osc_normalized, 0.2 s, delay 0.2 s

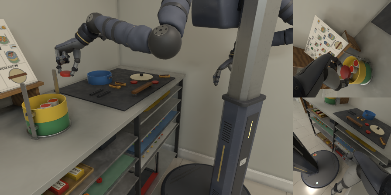R 118 -201 879, -38 7 -92, 63 74 -21, 96, tips 15 -12 123, 21 106 124, 4 106 125, -13 107 122, -28 104 102. L 258 629 1031, -14 32 -94, -78 -62 -9, 26, tips 15 -19 124, 15 -75 125, 7 -45 63, -10 -42 56, -22 -42 51. Base. Camera -576 800 1253, 77 -51 -39, -55 -84 0

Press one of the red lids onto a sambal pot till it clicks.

[0.000, 0.000, 0.000, 0.000, 0.000, 0.000, -1.00, 0.000, 0.000, 0.000, 0.000, 0.000, 0.000, 0.000, 0.000, 0.000, 0.000, 0.000, 0.000, 0.000, 0.000, 0.000, -0.033, 0.252, -0.123, 0.013, -0.022, 0.000, 0.78, 0.000, 0.000, 0.000, 0.000, 0.000, 0.000, 0.000, 0.000, 0.000, 0.000, 0.000, 0.000, 0.000, 0.000, 0.000, 0.000, 0.000, 0.000]
